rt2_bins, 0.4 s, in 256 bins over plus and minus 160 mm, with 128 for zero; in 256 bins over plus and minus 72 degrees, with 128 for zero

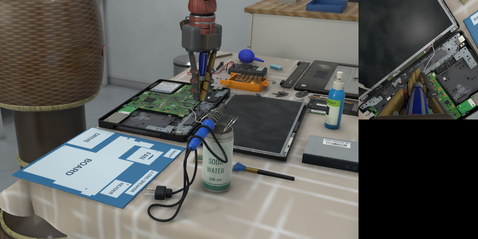R 497 -350 71, -1 0 -100, -86 -51 1, 11. Base. Camera 416 -1443 457, 2 92 -39, 100 -2 1

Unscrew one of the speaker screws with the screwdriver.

0 129 128 128 128 128 180 252 128 128 128
